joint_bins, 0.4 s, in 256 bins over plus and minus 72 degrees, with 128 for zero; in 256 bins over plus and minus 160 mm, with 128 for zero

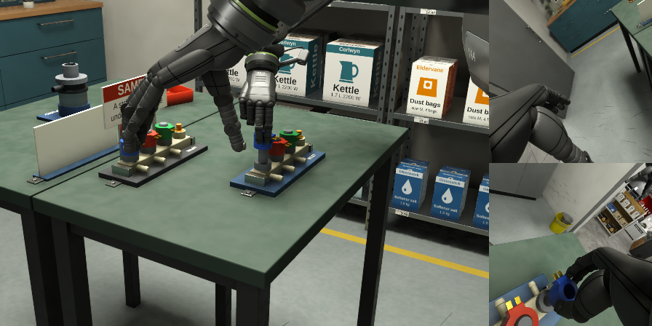R joints 92 55 -112 107 116 -43 -54, 449 -151 103, 0 0 -100, 3 100 0, 27, tips 13 18 104, 20 56 105, 5 58 105, -8 36 48, -19 35 43. L joints 126 76 -121 116 74 -62 45, 505 332 261, 0 0 -100, -100 0 0, 81, tips 13 10 103, 18 -89 104, 3 -90 105, -11 -90 102, -24 -88 86. Torso joints 787. Base. Camera 410 847 447, 7 -93 -37, -100 -8 2

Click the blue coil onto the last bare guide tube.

122 126 128 125 127 131 125 37 126 118 134 129 133 130 129 132 130 128 128 128 128 128 127 128 128 128 128 128 128 128 255 128 128 128 128 128 128 128 128 128 128 128 128 128 128 128 128 128 128 128
